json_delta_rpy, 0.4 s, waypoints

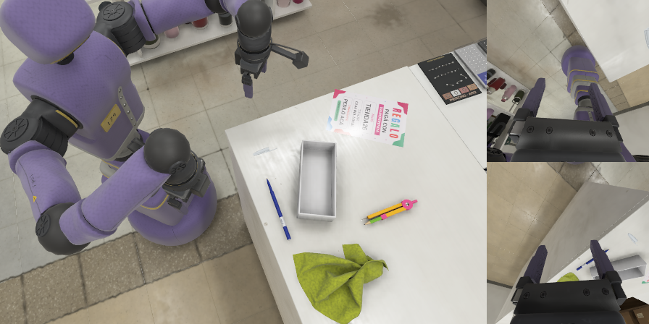R 392 -121 108, 0 0 -100, 0 100 0, 68. L 389 183 75, 0 0 -100, 0 -100 0, 68. Camera 589 -245 693, -21 34 -92, 91 42 -5

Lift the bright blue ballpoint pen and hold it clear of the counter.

{"right": {"position": {"x": 16.3, "y": 7.2, "z": -2.8}, "rotation": {"roll": 6.7, "pitch": -1.0, "yaw": -20.3}, "grip": 0.41}, "left": {"position": {"x": 1.0, "y": -3.6, "z": -0.8}, "rotation": {"roll": 0.4, "pitch": -0.7, "yaw": 0.9}, "grip": 0.41}}
